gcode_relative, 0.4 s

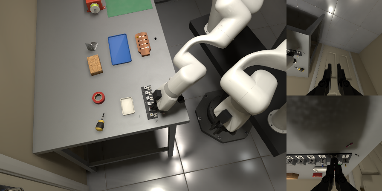R 621 67 42, 50 -11 -86, 23 97 0, 2. L 461 303 184, 42 7 -91, -18 98 0, 13. Camera 759 497 1042, -10 -45 -89, -93 36 -8

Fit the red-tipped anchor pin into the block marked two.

T1 G91 G1 X-0.2 Y-0.3 Z-2.8 A0.0 B0.0 C0.0 S0.0
